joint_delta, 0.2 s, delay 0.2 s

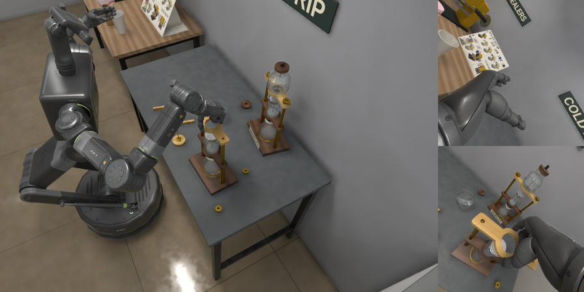R joints 107 59 -65 93 88 -86 11, 546 -313 326, -1 -2 -100, 93 38 -2, 48, tips 15 6 125, 15 93 127, 6 45 63, -10 42 56, -22 42 51. L joints -6 22 110 143 91 -79 87, 199 491 368, 95 -30 12, -31 -95 7, 96, tips 15 12 123, 21 -106 124, 4 -106 125, -13 -107 122, -28 -104 102. Torso joints 180. Base. Camera 402 -1025 1138, 14 59 -79, 97 -23 0

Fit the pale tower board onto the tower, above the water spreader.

R485508499512496513502485t501519499i501483502m500500500r500499500l501500500 B500500500
